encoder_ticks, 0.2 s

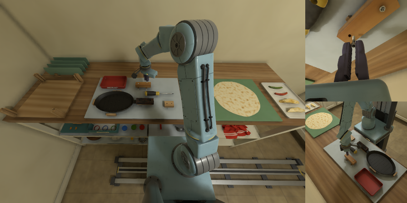R joints -17 33 14 95 -26 62 49, 534 235 89, 0 0 -100, 52 85 0, 8. Torso joints 474. Camera 11 185 589, 55 0 -83, 1 -100 0
1855,2421,2203,3133,1756,2751,2602,8,474

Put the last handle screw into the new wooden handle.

1855,2421,2202,3134,1756,2749,2604,1,474
